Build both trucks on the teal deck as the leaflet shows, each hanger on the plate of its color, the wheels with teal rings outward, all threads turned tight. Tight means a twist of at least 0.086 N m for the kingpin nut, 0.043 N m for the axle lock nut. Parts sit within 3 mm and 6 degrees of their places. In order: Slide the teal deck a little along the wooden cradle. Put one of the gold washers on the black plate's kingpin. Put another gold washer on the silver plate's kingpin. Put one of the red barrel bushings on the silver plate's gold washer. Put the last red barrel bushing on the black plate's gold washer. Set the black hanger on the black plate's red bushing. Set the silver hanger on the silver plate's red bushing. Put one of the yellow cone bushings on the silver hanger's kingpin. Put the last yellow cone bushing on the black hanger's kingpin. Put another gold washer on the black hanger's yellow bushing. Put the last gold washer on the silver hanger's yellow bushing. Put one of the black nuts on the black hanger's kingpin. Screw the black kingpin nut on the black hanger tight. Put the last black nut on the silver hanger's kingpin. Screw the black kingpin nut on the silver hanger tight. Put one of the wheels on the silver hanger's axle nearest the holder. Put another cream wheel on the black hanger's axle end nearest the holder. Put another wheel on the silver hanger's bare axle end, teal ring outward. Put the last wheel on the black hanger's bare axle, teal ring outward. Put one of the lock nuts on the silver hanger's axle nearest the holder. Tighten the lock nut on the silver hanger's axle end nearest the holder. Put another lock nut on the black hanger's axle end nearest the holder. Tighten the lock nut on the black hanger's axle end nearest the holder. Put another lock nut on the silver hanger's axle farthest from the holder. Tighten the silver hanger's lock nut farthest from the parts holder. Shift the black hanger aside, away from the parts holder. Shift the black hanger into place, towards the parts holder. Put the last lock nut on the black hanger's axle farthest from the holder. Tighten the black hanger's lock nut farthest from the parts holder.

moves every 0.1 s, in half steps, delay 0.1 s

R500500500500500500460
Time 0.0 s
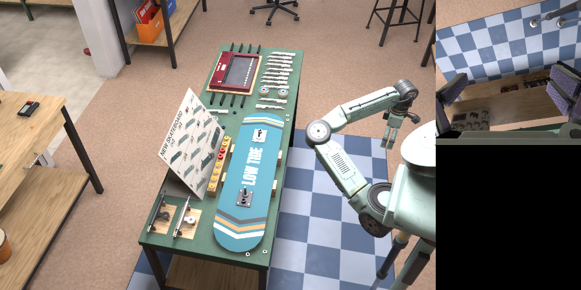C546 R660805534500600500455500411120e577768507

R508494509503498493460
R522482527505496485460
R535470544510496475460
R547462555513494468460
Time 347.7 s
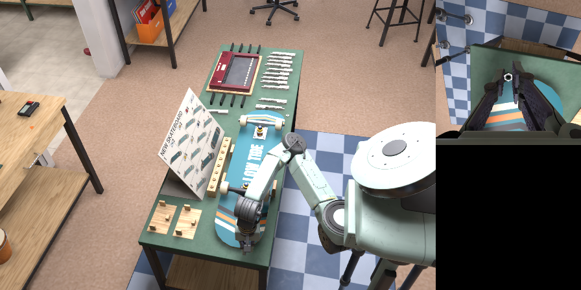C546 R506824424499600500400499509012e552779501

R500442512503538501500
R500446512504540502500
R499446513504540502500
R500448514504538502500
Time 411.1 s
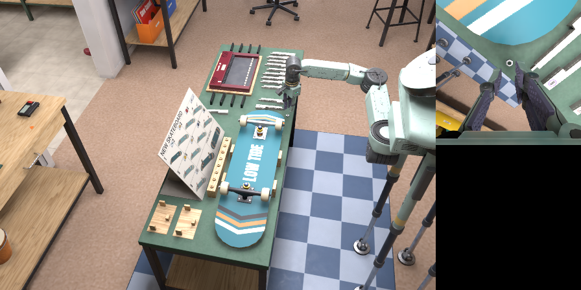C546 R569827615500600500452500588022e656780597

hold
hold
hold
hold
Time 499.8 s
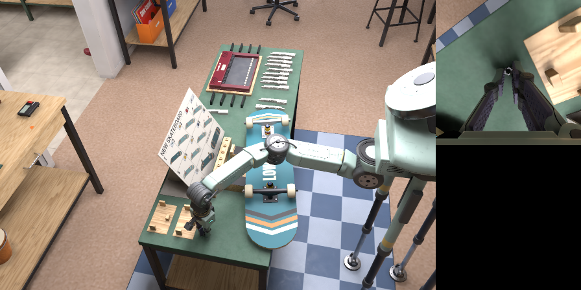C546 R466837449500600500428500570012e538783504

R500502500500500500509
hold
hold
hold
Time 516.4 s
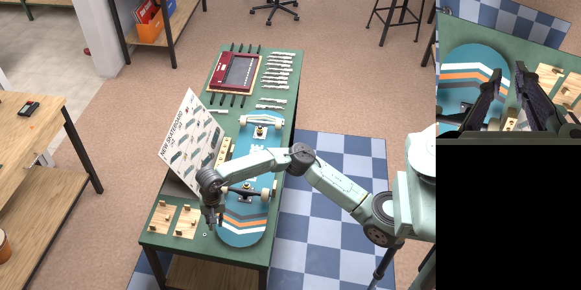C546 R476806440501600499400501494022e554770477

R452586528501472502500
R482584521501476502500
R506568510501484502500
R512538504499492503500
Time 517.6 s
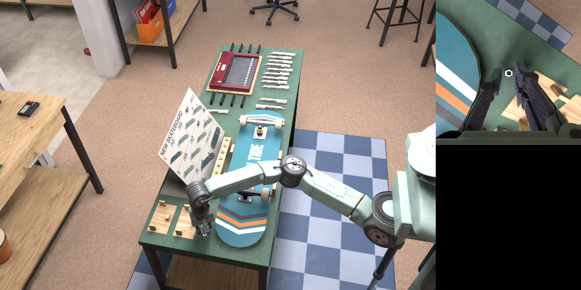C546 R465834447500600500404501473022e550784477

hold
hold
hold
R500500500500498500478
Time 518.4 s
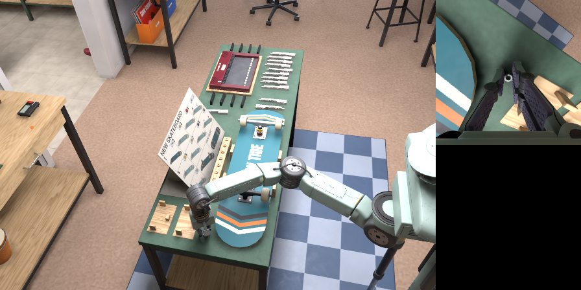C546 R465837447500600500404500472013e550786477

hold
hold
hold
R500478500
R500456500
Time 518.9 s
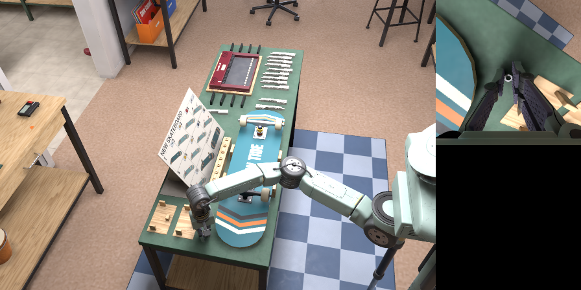C546 R465837447500600500404500472012e550786477

R498436508498504504500
R497432521495508508500
R492434543490514514500
R489442561486520519500
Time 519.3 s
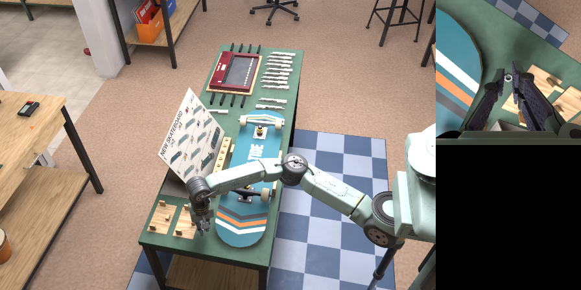C546 R465826449497600499403497475012e551780478

R488448574483526522500
R492452574483526525500
R503460572482524523500
R511466574480526524500
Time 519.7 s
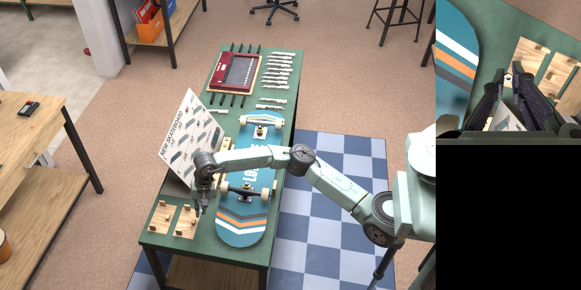C546 R463815462482598490402481492012e559778487

R523476573479526523500
R532484570478524521500
R544490569477522519500
R551496569474522519500
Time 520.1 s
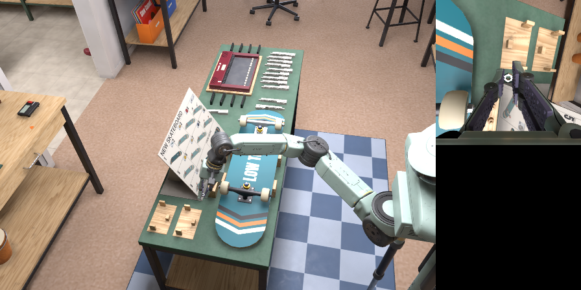C546 R467809477463591481407465513012e575782500

R555498572474522519500
R553498568474520519500
R556498569474520519500
R556500569472520520500
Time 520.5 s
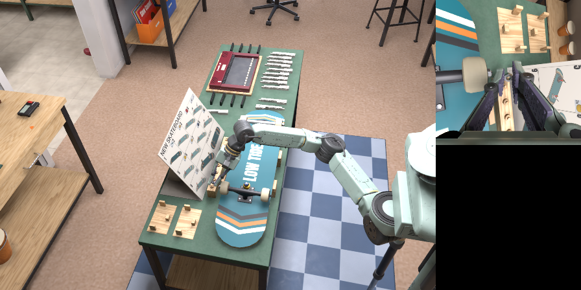C546 R478808492447580472416457534012e594792510

R556500569471520518500
R557500571470518516500
R557498571470516516500
R556498569470516516500
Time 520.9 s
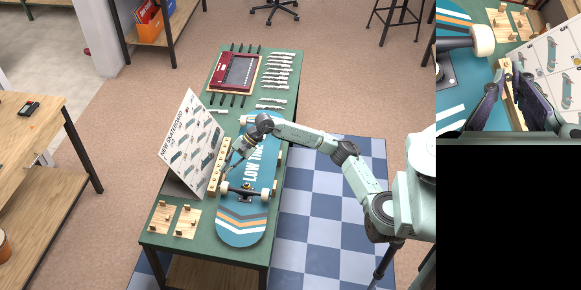C546 R490808506433566466429456554012e612805514

R557500568467514516500
R561502566467514516500
R564504559467512516500
R565504551467510516500
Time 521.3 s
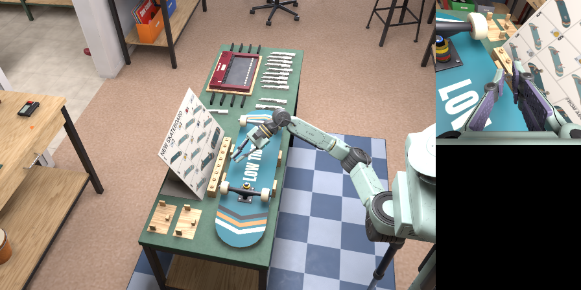C546 R502808520422549461441462571012e624818513

R572506547465508515500
R576510542465506515500
R578512538465506515500
R582512536464506514500
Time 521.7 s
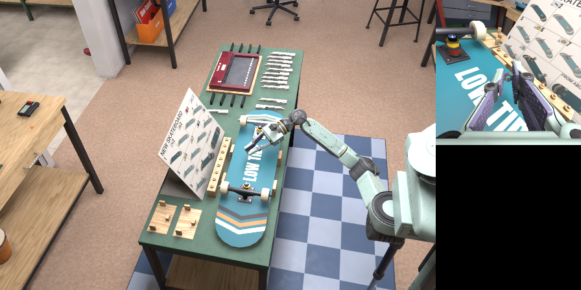C546 R517809530415529457449475582012e634831508

R582512533464504514500
R578512533466504514500
R568512528470504512500
R554508522478502509500
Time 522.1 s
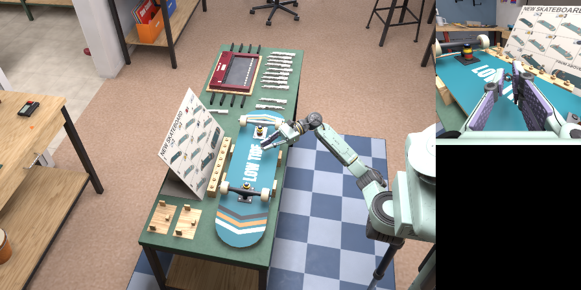C546 R534812537411509455455492589012e641842501

R528504511489500505500
hold
hold
R499500498500500500500
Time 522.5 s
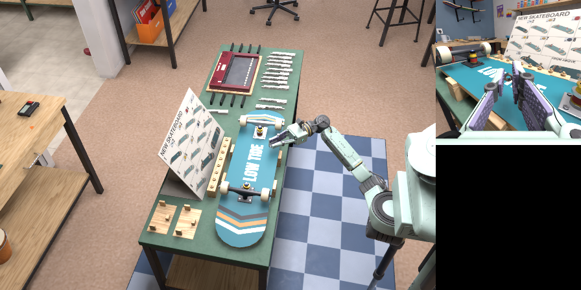C546 R541813541410500456456500590012e644846498

hold
R500510500
R500530500
R502542499497500499500
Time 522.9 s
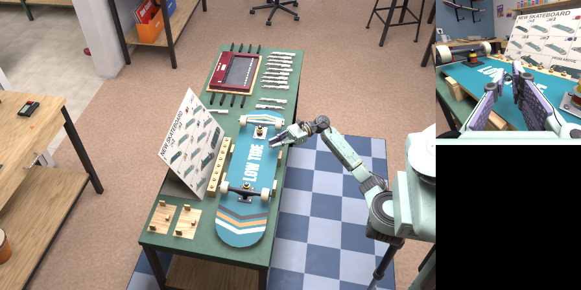C546 R541814540410500456456499590012e644846498

R502536499
R500522500
R500510500
hold
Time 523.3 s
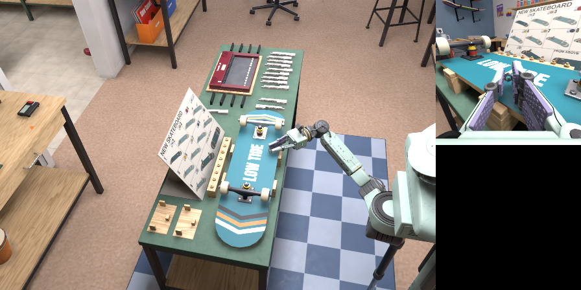C546 R541820540410500456456501590012e643849496

hold
hold
R500500500500502500511
hold
R500500500500500500500
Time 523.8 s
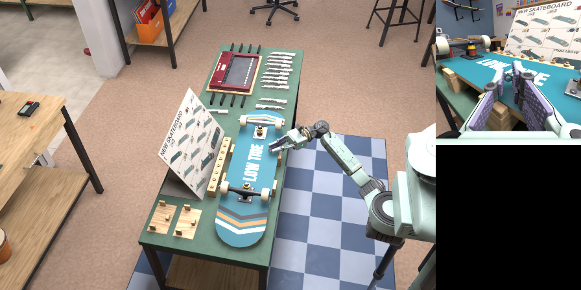C546 R541821540410500457457501590015e643850495

hold
hold
hold
hold
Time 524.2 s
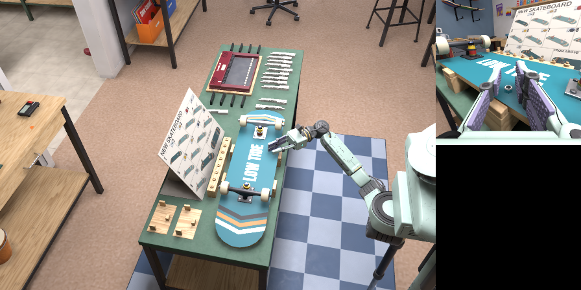C546 R541820540410500456456501590023e643850495

hold
R500478500
R499458498502500499500
R496442486510498496500
R492442469516498492500
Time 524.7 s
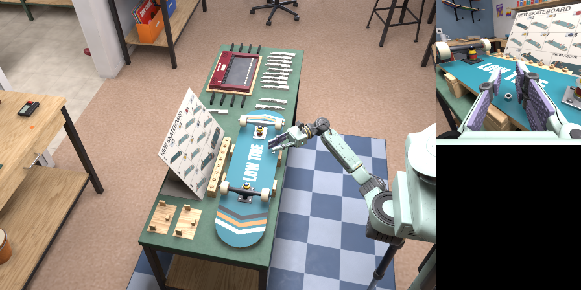C546 R541815540410501456456500590023e644848497

R487448454524496485500
R486460445529496482500
R484466441531496482500
R484468441531496482500
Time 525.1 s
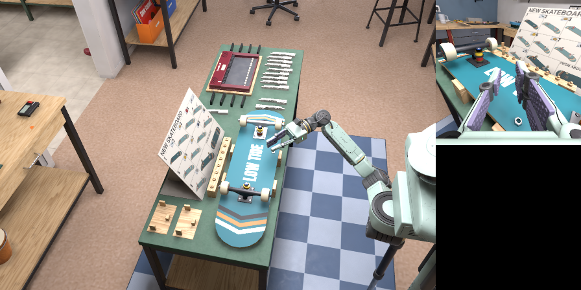C546 R538805530412519456453489588023e647840501

R484468441531494482500
R484468441531494482500
R488474451525496484500
R491480463519496488500
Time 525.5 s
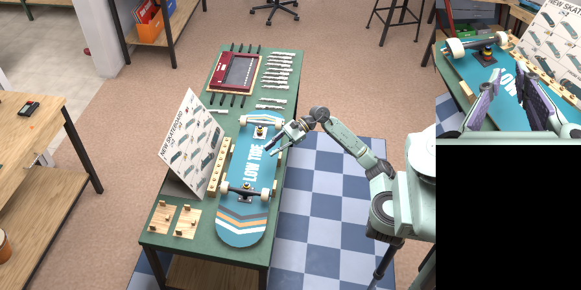C546 R535798518417539459448476582023e649829505

R496488479512498493500
R497496492
hold
hold
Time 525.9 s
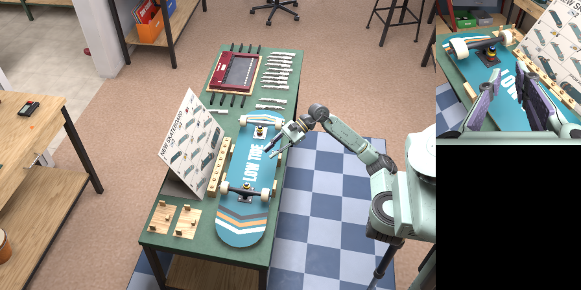C546 R534796514420546462446472580023e649823507

hold
B500497500
B500493500
R501500502 B500489500
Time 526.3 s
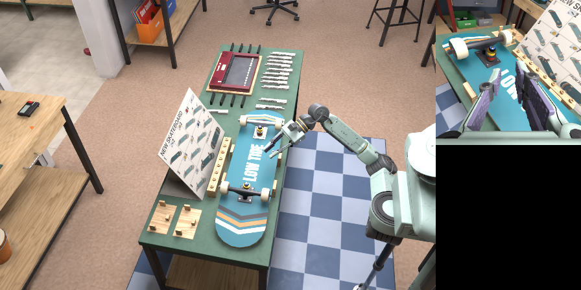C546 R534796515420545461446472580023e649823508

B500484500
B500480500
B500475500
B500471500
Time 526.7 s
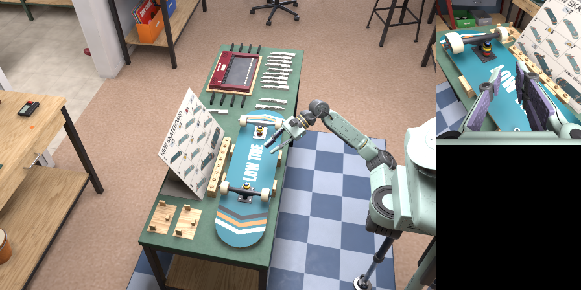C546 R536796522420545461446472580023e650823513

B500468500
B500465500
B500461500
B500460500
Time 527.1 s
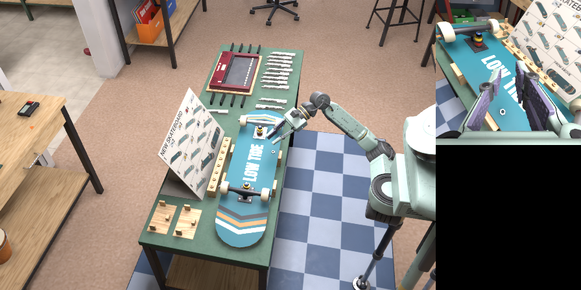C546 R539796535420545461446472580023e654823526

B500457500
B500456500
B500455500
B500454500
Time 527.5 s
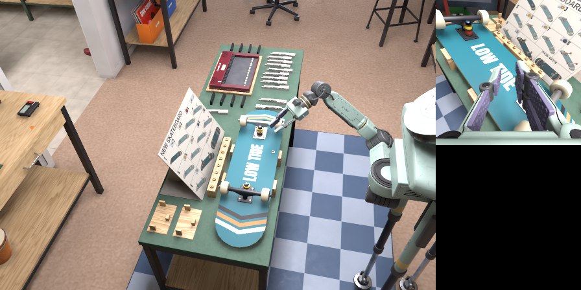C546 R544796552420545461446473580023e658823543

B500453500
B500454500
B500456500
B500457500
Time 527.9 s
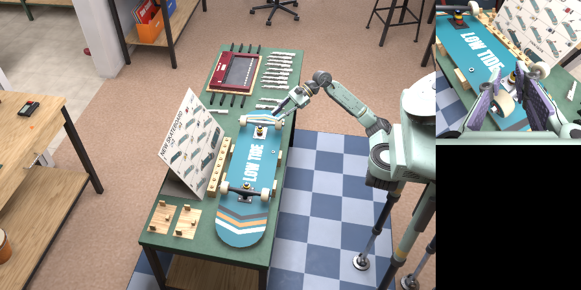C546 R548796571420545461446472580023e662823562

B500460500
B500462500
B500464500
B500468500
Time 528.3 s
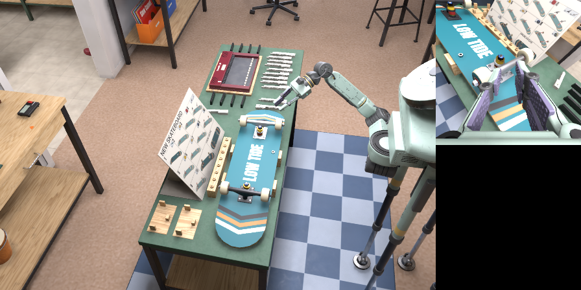C546 R552796587420545461446473580023e667823578

B500470500
B500475500
B500480500
B500484500
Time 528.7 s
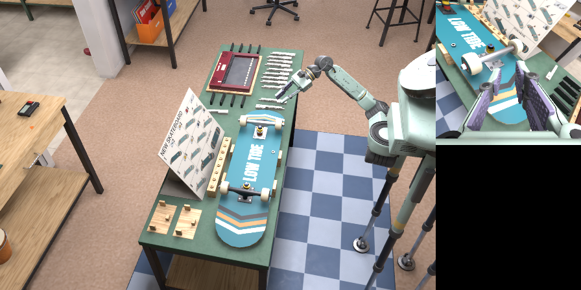C546 R555796599420545461446473580023e670823590

B500488500
B500493500
hold
hold
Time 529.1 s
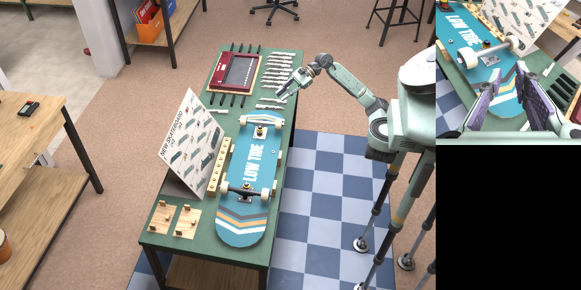C546 R556796603420545461446473580023e671823595

hold
hold
R495500482508496495500
R490502461516492488500
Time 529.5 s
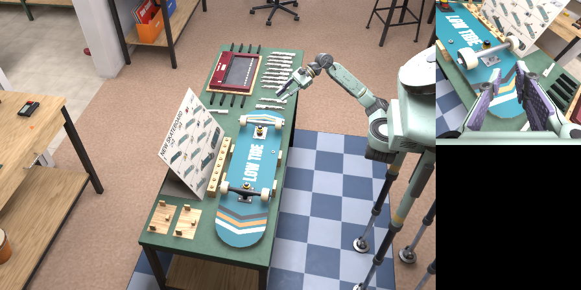C546 R556796602420546461446472580023e671823595

R485502443524490482500
R483502435528488480500
R481502429528484477500
R481502429527484478500
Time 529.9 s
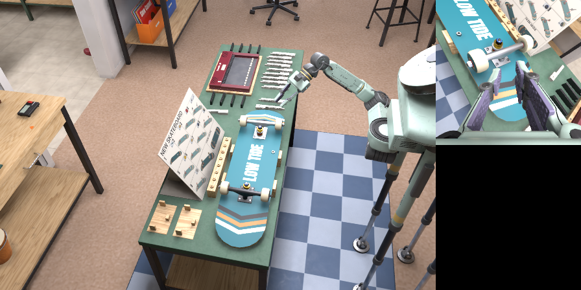C546 R553797590430562465436467569023e669814598

R482502431527482478500
R481502429527482476500
R481500429527482476500
R482500431526482477500
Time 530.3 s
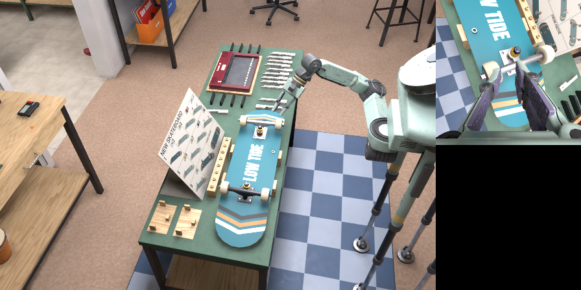C546 R549797576446579471423467554023e660799602

R483502432523480476500
R483506432523480476500
R483512435523480476500
R485518439523480476500
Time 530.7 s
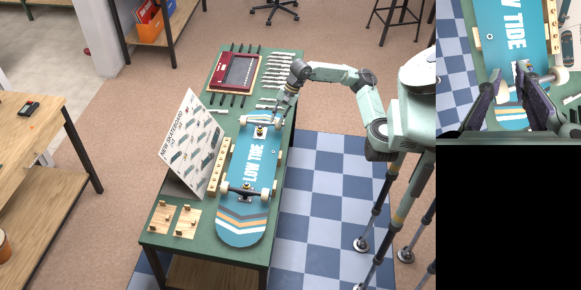C546 R546798562464591479411473537023e646783602

R484524441522480474500
R485530443522480474500
R487538446519478474500
R488542451517478475500
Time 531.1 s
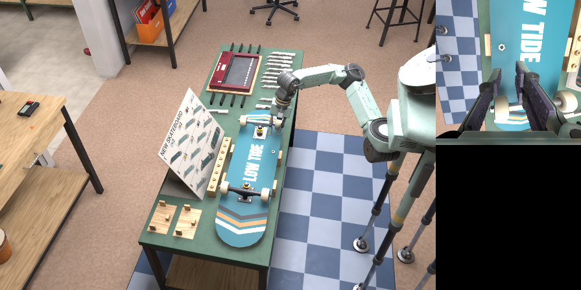C546 R543803549484598491403486520023e630772598

R489540460515482479500
R492534469513486483500
R497520483507492489500
hold
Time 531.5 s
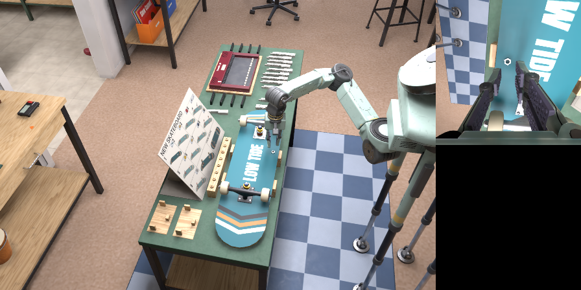C546 R541811542499600500400499507023e615768593

hold
hold
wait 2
R499500498
hold
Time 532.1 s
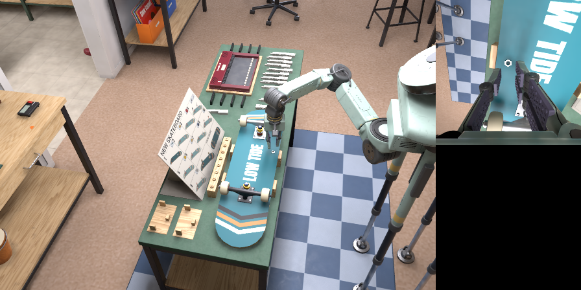C546 R541812541500600500400500506023e613768592

hold
hold
R503522501
R504544502501502502500
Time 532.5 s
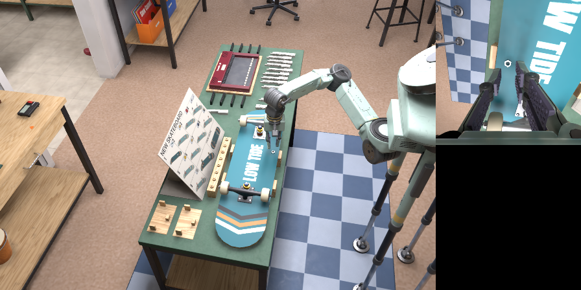C546 R540812541500600500400500506023e613768592

R502554503
R501546502498502501500
R500526500
hold
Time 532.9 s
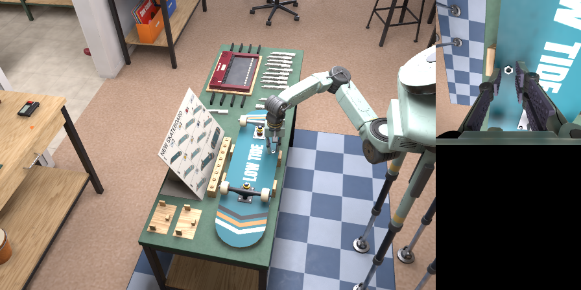C546 R541822542500600500400500508023e614772594

R500500500
R500500500500500500477
hold
hold
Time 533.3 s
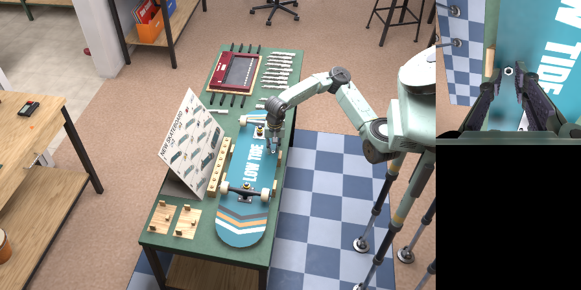C546 R541822542499600500400499508020e614773594

hold
hold
hold
hold
